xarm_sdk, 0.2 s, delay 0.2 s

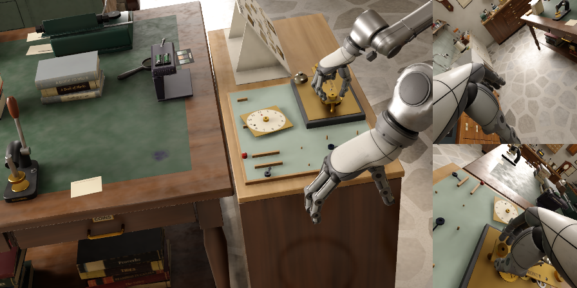R 478 -575 100, -1 -1 -100, 99 -16 -1, 35, tips 14 25 134, 26 76 136, 6 77 135, -11 44 68. L 633 236 435, 0 0 -100, -100 0 0, 104, tips 9 10 133, 25 -112 135, 6 -113 135, -11 -113 131. Base. Camera 830 1004 1172, 1 -80 -60, -99 9 -13
right.set_servo_cartesian([478.0, -575.3, 99.8, -179.5, 0.9, 81.0])
right.set_gripper_position(290)
right.move_thumb(14.3, 24.8, 134.3)
right.move_index(25.8, 75.9, 135.6)
right.move_middle(6.4, 76.9, 135.4)
right.move_ring(-11.2, 44.1, 68.1)
left.set_servo_cartesian([632.6, 236.1, 435.2, 179.9, 0.0, -90.1])
left.set_gripper_position(850)
left.move_thumb(8.8, 10.0, 133.1)
left.move_index(24.9, -112.4, 134.8)
left.move_middle(6.5, -112.6, 135.3)
left.move_ring(-11.3, -113.3, 131.3)
base.move(0.0, 0.0, 0.0)

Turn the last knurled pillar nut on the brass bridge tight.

right.set_servo_cartesian([478.8, -576.7, 100.5, -179.7, -0.1, 117.8])
right.set_gripper_position(286)
right.move_thumb(14.7, 25.1, 134.3)
right.move_index(25.8, 76.0, 135.6)
right.move_middle(7.2, 76.5, 135.4)
right.move_ring(-11.2, 43.7, 70.5)
left.set_servo_cartesian([633.6, 236.3, 434.5, 179.8, 0.0, -90.1])
